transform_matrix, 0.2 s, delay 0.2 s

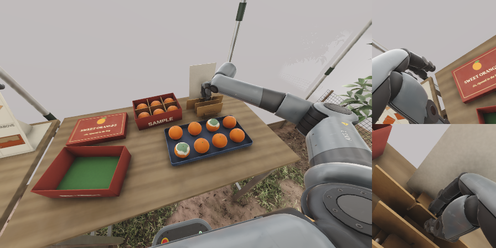R 707 -252 72, 0 0 -100, 98 19 0, 0, tips 17 38 123, 24 55 124, 6 53 125, -13 50 122. L 460 410 339, 1 0 -100, -98 -17 -1, 96, tips 17 13 122, 29 -106 123, 6 -107 125, -18 -107 121. Base. Head -12 47. Camera 129 -16 505, 67 -14 -73, -20 -98 0
right matrix: -0.188 0.982 0.004 0.707 0.982 0.188 0.000 -0.252 -0.001 0.004 -1.000 0.072; gripper: 0.000; thumb: 0.017 0.038 0.123; index: 0.024 0.055 0.124; middle: 0.006 0.053 0.125; ring: -0.013 0.050 0.122
left matrix: 0.174 -0.985 0.008 0.460 -0.985 -0.174 -0.003 0.410 0.004 -0.008 -1.000 0.339; gripper: 0.096; thumb: 0.017 0.013 0.122; index: 0.029 -0.106 0.123; middle: 0.006 -0.107 0.125; ring: -0.018 -0.107 0.121
base: 0.000 0.000 0.000
head: -0.202 0.816

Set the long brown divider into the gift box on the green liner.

right matrix: -0.187 0.982 0.005 0.706 0.982 0.187 0.001 -0.252 0.000 0.005 -1.000 0.128; thumb: 0.018 0.044 0.122; index: 0.024 0.054 0.124; middle: 0.006 0.052 0.124; ring: -0.012 0.048 0.121
left matrix: 0.172 -0.985 0.008 0.459 -0.985 -0.172 -0.003 0.410 0.004 -0.007 -1.000 0.339
